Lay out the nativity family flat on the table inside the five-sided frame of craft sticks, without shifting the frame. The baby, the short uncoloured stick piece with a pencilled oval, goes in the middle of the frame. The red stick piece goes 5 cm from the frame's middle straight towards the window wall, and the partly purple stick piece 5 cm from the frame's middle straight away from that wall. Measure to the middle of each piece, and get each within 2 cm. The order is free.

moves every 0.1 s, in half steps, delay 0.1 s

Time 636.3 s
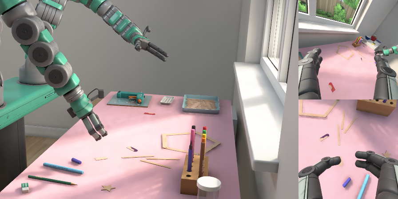C516 R466613541554584505515496401031t500475629i512523630m488523630e395500534 L505566681545526414422465449126t500575645i512426647m488426647e428511764

R489550526489488520500
R490548524490488524500
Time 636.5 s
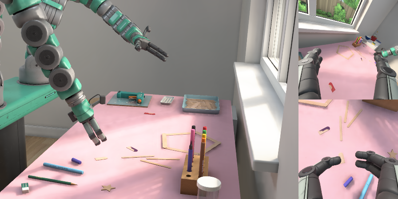C516 R465619544549587503520492402030t500476629i512523630m488523630e404500540 L505566681545526414422465449126t500575645i512426647m488426647e428511764

R494544521491486528500
R498536515492486529500e540520501
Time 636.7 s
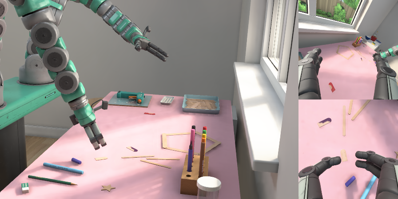C516 R464624546541591502525491404030t500476629i512523630m488523630e410502543 L505566681545526414422465449126t500575645i512426647m488426647e428511764

R498526509492486529500e530522487
R501516502493488527500e523520485
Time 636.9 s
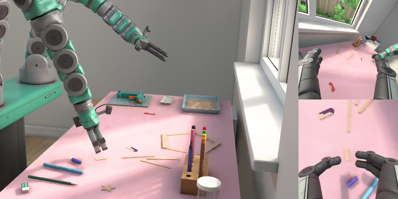C516 R463628548531595502531492405030t500476629i512523630m488523630e414504543 L505566681545526414422465449126t500575645i512426647m488426647e428511764

R501512504497492524500
R502506501498496515500
